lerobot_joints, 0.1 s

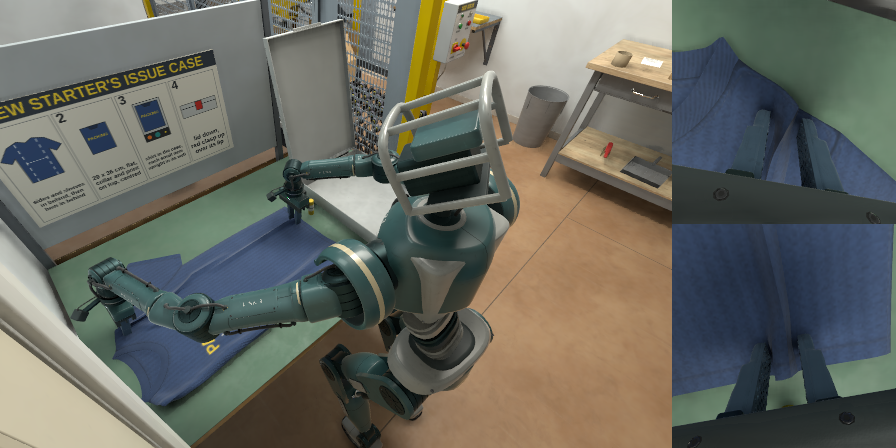R joints 82 -7 -98 40 -88 77 -50, 564 44 15, 0 5 -100, 99 13 0, 26. L joints 62 58 -56 40 63 -82 76, 475 655 16, -2 19 -98, 99 13 0, 25. Torso joints 346. Base. Camera -257 502 907, 56 -44 -70, -61 -79 2
{"right_j1.pos": 82.1, "right_j2.pos": -7.0, "right_j3.pos": -97.9, "right_j4.pos": 40.3, "right_j5.pos": -87.6, "right_j6.pos": 77.4, "right_j7.pos": -50.3, "right_grip.pos": 23, "left_j1.pos": 62.4, "left_j2.pos": 58.4, "left_j3.pos": -56.3, "left_j4.pos": 39.8, "left_j5.pos": 62.8, "left_j6.pos": -82.4, "left_j7.pos": 76.3, "left_grip.pos": 23, "t1.pos": 346.1, "forward.pos": 0.0, "left.pos": 0.0, "turn_left.pos": 0.0}

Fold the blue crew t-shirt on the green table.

{"right_j1.pos": 81.8, "right_j2.pos": -6.6, "right_j3.pos": -98.3, "right_j4.pos": 41.5, "right_j5.pos": -87.9, "right_j6.pos": 77.2, "right_j7.pos": -49.5, "right_grip.pos": 20, "left_j1.pos": 61.1, "left_j2.pos": 59.4, "left_j3.pos": -56.1, "left_j4.pos": 41.4, "left_j5.pos": 63.4, "left_j6.pos": -82.1, "left_j7.pos": 77.0, "left_grip.pos": 21, "t1.pos": 345.5, "forward.pos": -0.1, "left.pos": 0.0, "turn_left.pos": 0.0}
